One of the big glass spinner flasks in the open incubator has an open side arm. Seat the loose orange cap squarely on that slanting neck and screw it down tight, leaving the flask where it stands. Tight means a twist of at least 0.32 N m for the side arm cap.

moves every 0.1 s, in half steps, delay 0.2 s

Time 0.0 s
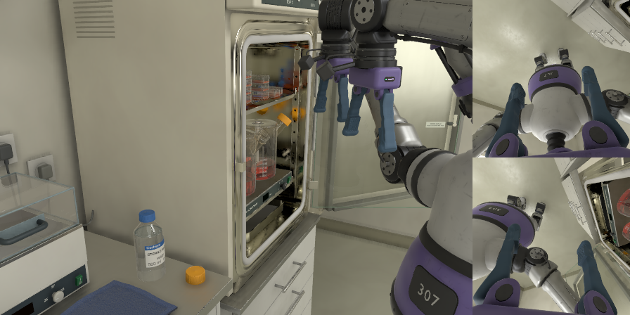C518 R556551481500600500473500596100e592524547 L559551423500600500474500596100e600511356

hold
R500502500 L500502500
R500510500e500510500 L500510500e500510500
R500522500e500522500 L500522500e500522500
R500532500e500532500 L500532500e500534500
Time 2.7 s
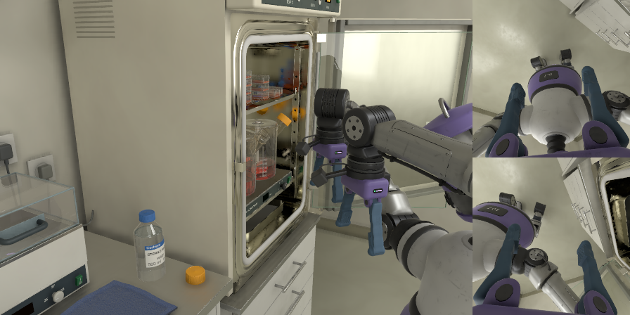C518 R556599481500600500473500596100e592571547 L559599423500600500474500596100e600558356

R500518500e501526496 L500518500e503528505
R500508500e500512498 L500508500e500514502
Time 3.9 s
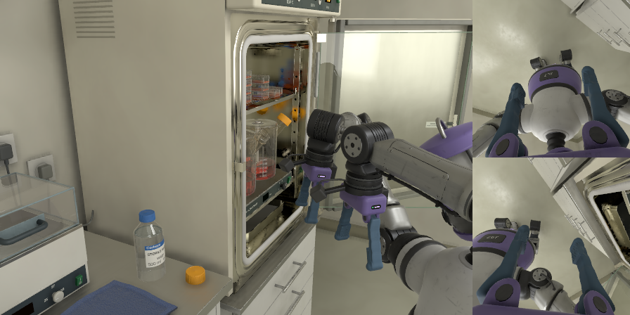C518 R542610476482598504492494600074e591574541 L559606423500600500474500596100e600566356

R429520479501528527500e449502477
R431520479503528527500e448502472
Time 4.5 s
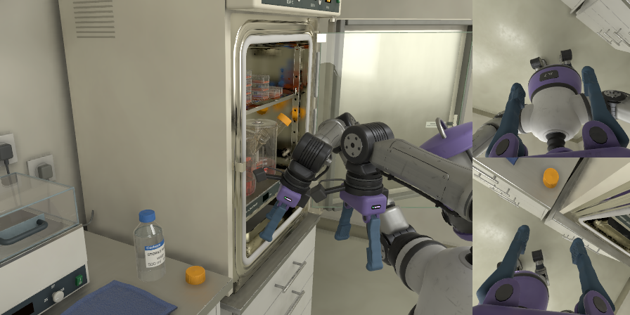C518 R518616470458589518525493596074e575573532 L559606423500600500474500596100e600566356

R432532492502524525500e440524473
R431536498502520523500e441530477
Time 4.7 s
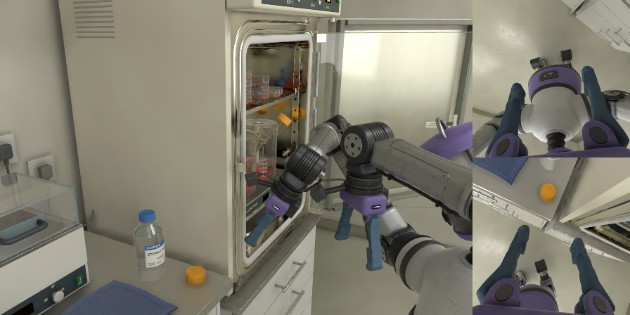C518 R511619468451584523536495593074e569574528 L559606423500600500474500596100e600566356

R434540504501512514500e447536489
R441544510e453544502
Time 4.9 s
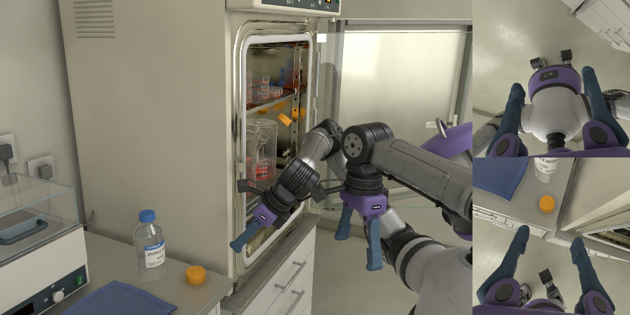C518 R505621467447580528543497590074e562577525 L559606423500600500474500596100e600566356

R455538512e468536509
R469530513e482522507
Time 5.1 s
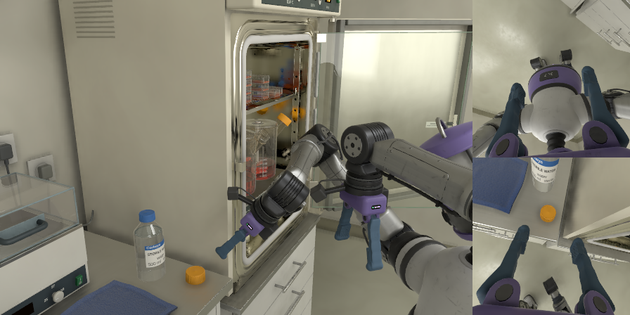C518 R496626467443576533550500587074e556581523 L559606423500600500474500596100e600566356

R482518509
R491512504
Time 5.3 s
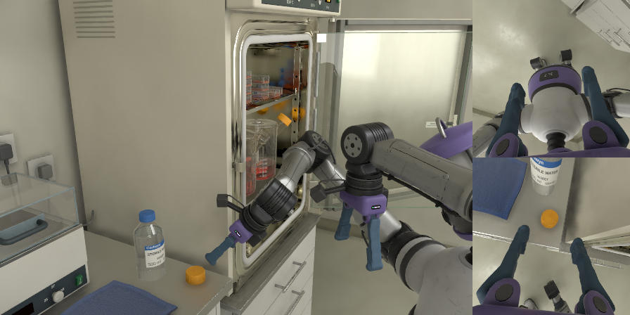C518 R490631468443576533550500587074e552585524 L559606423500600500474500596100e600566356

R493508503
hold
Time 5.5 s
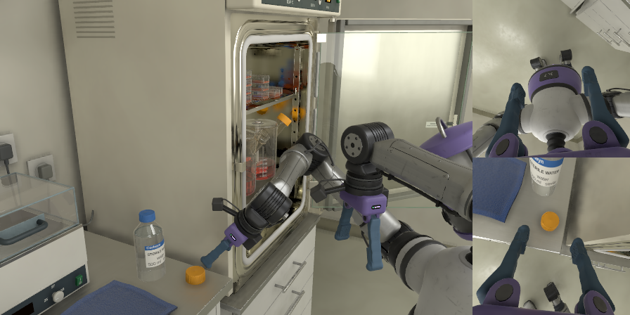C518 R488633469443576533550500587074e551586525 L559606423500600500474500596100e600566356

hold
R500500500
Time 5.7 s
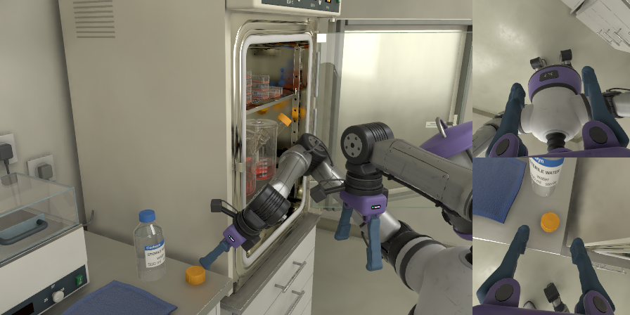C518 R487634470443575533550500587074e551587525 L559606423500600500474500596100e600566356

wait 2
R487514506
R474530512
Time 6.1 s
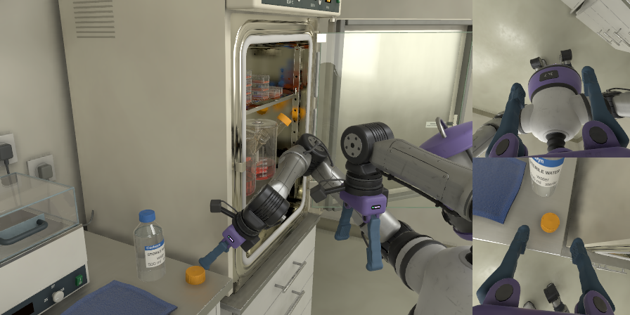C518 R487634470443575533550500587074e551587525 L559606423500600500474500596100e600566356

R462544518500502500500
R455548522
